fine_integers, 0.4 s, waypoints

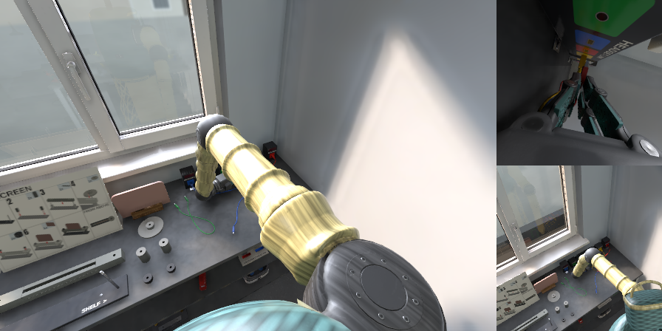R 748 -618 49, -8 -100 -5, -1 -5 100, 8. Camera 111 -60 845, 54 -53 -66, -70 -72 0
74763,-61800,4904,16190,-681,-513,784

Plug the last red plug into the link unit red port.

74779,-61957,4840,16186,-677,-516,8
